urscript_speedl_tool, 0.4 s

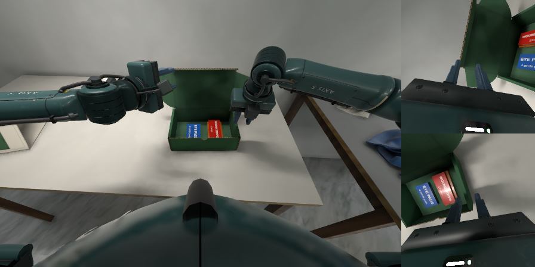R 138 350 366, -2 97 24, 100 4 -9, 31. L -86 222 403, 42 25 87, 1 96 -28, 34. Base. Head 0 49. Camera 468, 0 75 66, 100 0 0

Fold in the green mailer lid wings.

speedl(in_tool([0.063, 0.090, -0.117, 0.16, -0.24, 1.02]), a=5) # right
rq_move(177) # right
speedl(in_tool([-0.100, -0.001, 0.019, -0.90, -0.03, -0.38]), a=5) # left
rq_move(176) # left
set_base([0.000, 0.000, 0.000])
set_head([0.00, 0.00])
